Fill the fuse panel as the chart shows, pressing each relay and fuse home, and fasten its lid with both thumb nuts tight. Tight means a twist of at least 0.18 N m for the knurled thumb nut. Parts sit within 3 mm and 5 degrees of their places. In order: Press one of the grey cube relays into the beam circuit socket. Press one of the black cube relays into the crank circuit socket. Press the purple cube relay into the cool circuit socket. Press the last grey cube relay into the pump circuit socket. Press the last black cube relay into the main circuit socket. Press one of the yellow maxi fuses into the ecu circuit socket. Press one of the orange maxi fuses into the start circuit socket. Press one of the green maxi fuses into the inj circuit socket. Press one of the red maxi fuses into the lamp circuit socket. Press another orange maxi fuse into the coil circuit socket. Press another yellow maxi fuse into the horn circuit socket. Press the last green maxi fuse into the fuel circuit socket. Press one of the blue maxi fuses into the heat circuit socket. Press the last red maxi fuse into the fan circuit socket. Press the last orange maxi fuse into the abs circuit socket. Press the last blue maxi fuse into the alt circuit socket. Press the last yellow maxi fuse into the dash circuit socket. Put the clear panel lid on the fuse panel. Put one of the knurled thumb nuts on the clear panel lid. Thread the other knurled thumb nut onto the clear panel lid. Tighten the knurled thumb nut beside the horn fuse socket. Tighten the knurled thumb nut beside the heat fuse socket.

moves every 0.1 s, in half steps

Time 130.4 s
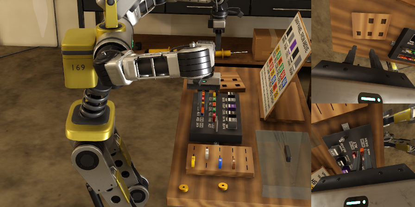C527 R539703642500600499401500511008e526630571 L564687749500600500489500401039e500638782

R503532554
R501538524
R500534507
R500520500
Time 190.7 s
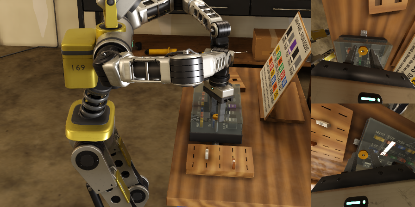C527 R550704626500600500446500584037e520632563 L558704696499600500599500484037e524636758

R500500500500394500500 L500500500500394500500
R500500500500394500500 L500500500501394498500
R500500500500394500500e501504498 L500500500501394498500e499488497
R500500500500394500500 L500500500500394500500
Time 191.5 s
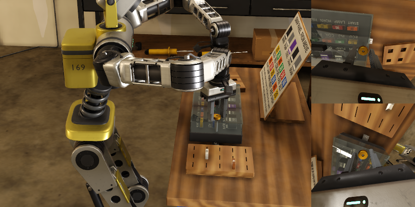C527 R550704626500600500416500446037e521635562 L558704697500600500516500599037e524633758

R500500500500394500500 L500500500500394500500
R500500500500394500500 L500500500500394500500e499484494
R500500500500394500500 L500500500500394500500
R500500500500410500500 L498500499500410500500
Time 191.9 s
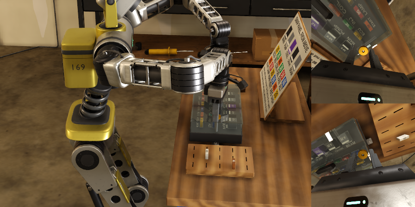C527 R550704626500600500478500403037e521637562 L558704697500600500443500582037e523630757

R500500500500450500500 L500500500500450500500
L500500500
hold
R500500500500500500463 L500500500500502500463
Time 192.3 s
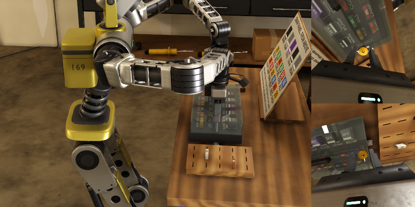C527 R550704626500600500491500400034e521637561 L558704696500600500432500574037e523629757

hold
hold
hold
R500500500500516500500e499492502 L500500500500516500500
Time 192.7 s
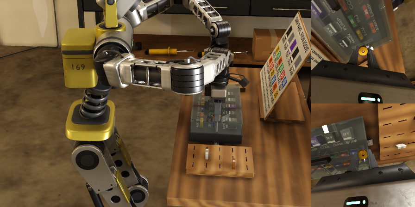C527 R550704626500600500490500400025e521637562 L558704697500600500434500575025e523630757

R500500500500556500500 L500500500500556500500
R500500500500592500500 L500500500500590500500
R501500498500604500500 L500500500500604500500e502508501
R501500498500606500500e499490502 L500500500500606500500
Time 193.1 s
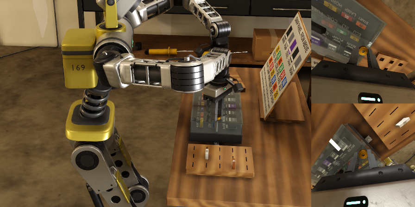C527 R550704626500600500439500420025e521636562 L558704697500600500482500598025e523632757

R501500498500606500500 L500500500500606500500
R501500498500606500500 L500500500500606500500
R499502497500606500500 L500500500500606500500
R498502499500606500500e499490502 L500500500500606500500
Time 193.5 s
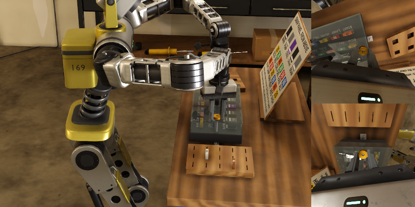C527 R550704626500600500400500496025e520635562 L558704697500600500565500576025e524634758

R498502499500606500500 L500500500500606500500
R498502499500606500500 L500500500500606500500e499506504
R498502499500606500500 L500500500500606500500
R498502499500606500500 L500500500500608500500
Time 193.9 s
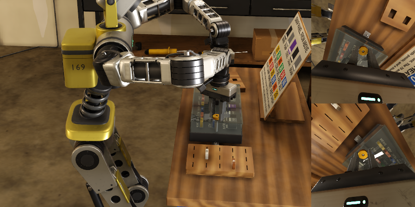C527 R550704626500600500426500568025e521633563 L558704697500600500600500508025e524636758

R498502499500606500500e499490504 L500500500500608500500
R498502499500606500500 L500500500500606500500e500502500
R498502499500606500500 L500500500500606500500
R498502499500606500500 L500500500500606500500
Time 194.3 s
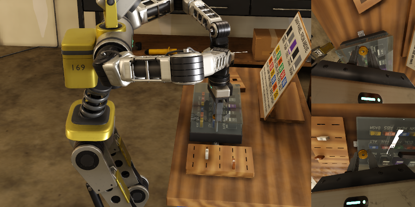C527 R550704626500600500486500599025e520631563 L558704697500600500582500443025e524637759

R498502499500606500500e499490502 L500500500500606500500
R498502499500606500500 L500500500500606500500
R498502499500606500500 L500500500500606500500
R498502499500606500500e498488503 L500500500500606500500
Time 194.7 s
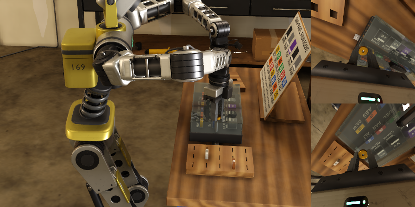C527 R550705626500600500560501580025e520629564 L558704697500600500518500402025e524639759

R498502499501606498500 L501500498500606500500
R498502499501606498500 L501500498500606500500e501502498
R500502500500606500500 L501500498500606500500
R500502500500590500500 L500500500500590500500
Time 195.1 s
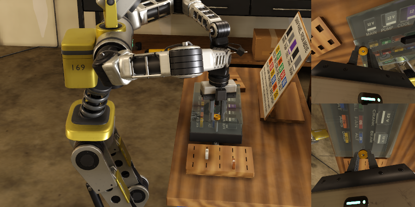C527 R550705626500600500600500506025e520627565 L558704697500600500436500423025e524640760

R500502500500550500500 L500500500500550500500
L501500498500516500500
hold
hold
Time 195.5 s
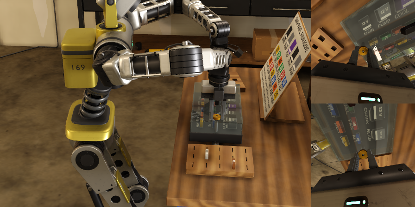C527 R550705626500600500600500492025e520627565 L558704697500600500426500433025e524641760

R500502500500500500512 L501500498500500500512
hold
hold
hold
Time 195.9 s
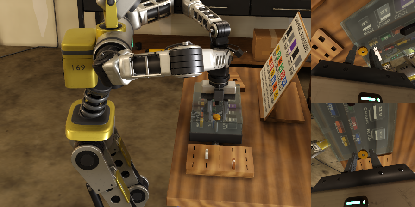C527 R550705626500600500600500492037e520627565 L558704696500600500426500433037e524641759

R500498500500486500500 L499500502500484500500
R500500500500452500500e500500500 L500500500500444500500
R500500500500424500500 L500500500500410500500
R500500500500412500500 L500500500500396500500e499488497
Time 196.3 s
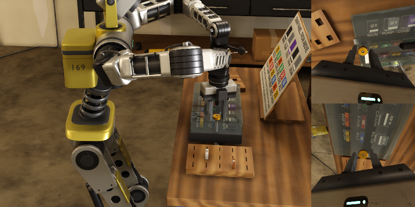C527 R550705626500600500595500531037e520627565 L558704696500600500464500407037e524641759

R500500500500412500500 L500502500500394500500
R500500500500412500500 L500500500500394500500
R500500500500412500500e501504498 L500500500499394502500
R500500500500412500500 L500500500500394500500
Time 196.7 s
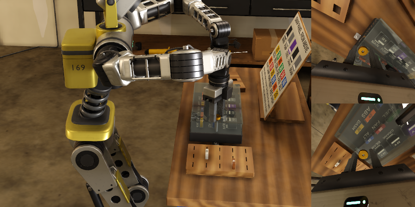C527 R550705626500600500557500582037e520629564 L558704697500600500541500409037e524639759

R500500500500412500500 L500500500500394500500
R500500500500412500500 L500500500500394500500e498490499
R500500500500412500500 L500500500500392500500
R500500500500412500500 L500500500500394500500
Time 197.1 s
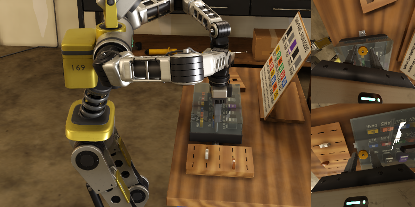C527 R550705626500600500495500600037e520631563 L558704697500600500593500465037e524637759

R500500500500412500500e499502497 L500500500500394500500
R500500500500412500500 L500500500500394500500
R500500500500412500500 L500500500500394500500
R501500498500412500500 L500500500500394500500e498488499
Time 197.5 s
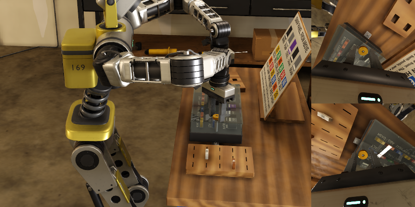C527 R550705626500600500435500576037e520632563 L558704697500600500591501541037e524636758

R501500498500412500500 L500500500501394498500
R500500500500412500500 L500500500501394498500
R499500502500412500500e500502500 L500500500500394500500
R499500502500412500500 L500498500500394500500e498486496
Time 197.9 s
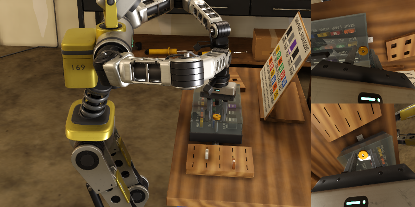C527 R550705626500600500402500521037e520634562 L558704696500600500536500593037e524634758

R500500500500412500500 L500500500500394500500
R500500500500412500500 L500500500500394500500
R500500500500412500500 L500500500500394500500
R500500500500412500500e501502498 L500500500500394500500e499484494
